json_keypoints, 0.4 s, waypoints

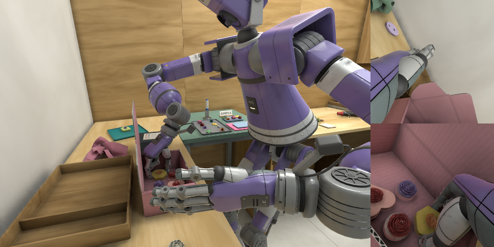R 443 -14 17, 0 0 -100, 99 16 0, 31, tips 15 15 124, 14 77 125, 6 45 63, -10 42 56. L 441 289 218, 14 -97 18, -95 -7 32, 30, tips 55 -104 75, 27 -143 97, 4 -154 102, -18 -145 97. Base. Camera 592 578 387, -38 -87 -30, -91 41 -4
{"right": {"points": [442.8, -14.8, 137.5, 417.5, -18.5, 17.5, 467.8, -10.4, 17.4], "thumb": [15.2, 14.8, 124.4], "index": [14.4, 76.6, 125.0], "middle": [6.5, 44.8, 63.1], "ring": [-10.0, 42.1, 56.1]}, "left": {"points": [425.1, 406.4, 196.4, 417.8, 287.6, 225.8, 465.0, 291.3, 209.9], "thumb": [55.5, -103.5, 74.5], "index": [26.5, -143.4, 97.0], "middle": [4.1, -153.6, 101.9], "ring": [-17.6, -144.7, 97.1]}, "base": [0.0, 0.0, 0.000]}

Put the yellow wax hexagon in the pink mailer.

{"right": {"points": [443.1, -14.8, 136.5, 416.6, -18.7, 16.6, 468.6, -10.3, 16.5], "thumb": [15.1, 13.2, 124.5], "index": [14.4, 77.6, 125.0], "middle": [6.5, 44.9, 63.1], "ring": [-10.0, 41.3, 56.6]}, "left": {"points": [425.3, 406.3, 196.4, 417.8, 287.5, 225.9, 465.4, 291.2, 209.9], "index": [26.7, -143.9, 96.4], "middle": [4.4, -153.4, 102.0], "ring": [-17.5, -144.7, 97.5]}, "base": [0.1, 0.0, 0.000]}
